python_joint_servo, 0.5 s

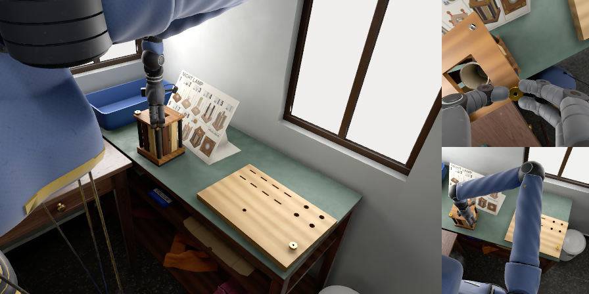R joints 93 5 -119 104 -61 -3 -40, 611 125 962, 0 1 -100, -68 -73 0, 14, tips 0 -21 159, 15 14 160, -15 16 160. Torso joints 908. Camera -178 -670 1611, 70 44 -56, 56 -83 5
arm.servo_j([1.631, 0.083, -2.076, 1.812, -1.063, -0.059, -0.692])
arm.gripper.move(0.014)
arm.move_thumb(0.000, -0.021, 0.159)
arm.move_index(0.015, 0.014, 0.160)
arm.move_middle(-0.015, 0.016, 0.160)
torso.move(0.908)

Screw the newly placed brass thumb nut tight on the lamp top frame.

arm.servo_j([1.555, 0.117, -1.982, 1.800, -1.163, -0.113, 0.218])
arm.gripper.move(0.000)
arm.move_thumb(0.000, -0.017, 0.157)
arm.move_index(0.015, 0.010, 0.158)
arm.move_middle(-0.015, 0.012, 0.158)
torso.move(0.909)
